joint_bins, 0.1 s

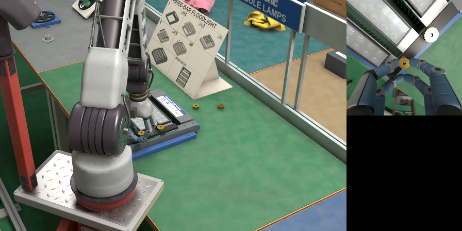R joints -13 35 136 0 9 96, 606 83 75, 0 0 -100, 13 -99 0, 17, tips 18 -16 146, 18 17 146, -18 5 142, -18 -6 142. Torso joints 488. Base. Camera -666 -590 1128, 76 33 -56, 40 -92 0

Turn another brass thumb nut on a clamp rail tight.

125 128 127 120 129 185 5 128 128 128 128 128 128 128 128 128 128 128 128 128 128 128 128
